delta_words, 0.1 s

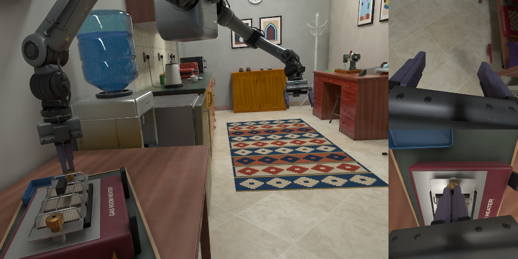R -349 246 665, 0 100 0, 88 0 48, 6. L 459 239 1222, -10 67 -73, -99 3 16, 94. Base. Camera 378, -2 25 97, 100 8 0

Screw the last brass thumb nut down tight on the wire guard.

R right 1 up 1 tipaway 0 open 29 L away 1
